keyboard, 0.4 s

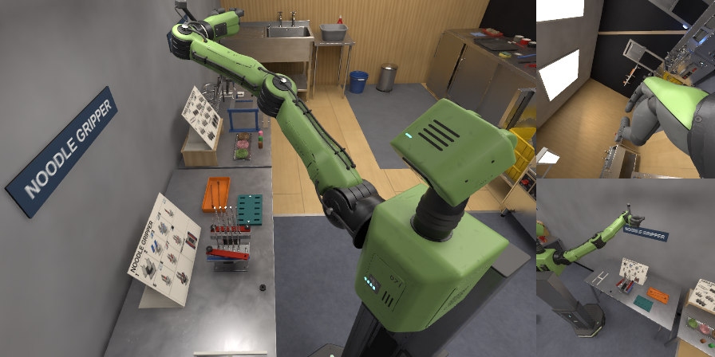R -129 191 1027, -3 -12 99, 100 1 3, 3, tips 17 34 107, 18 60 108, 7 43 74, -10 41 66. Base. Camera 1973, -1 65 76, 100 2 0

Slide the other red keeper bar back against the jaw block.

> a1 f1 s1 x1 B 0 0 -7.2
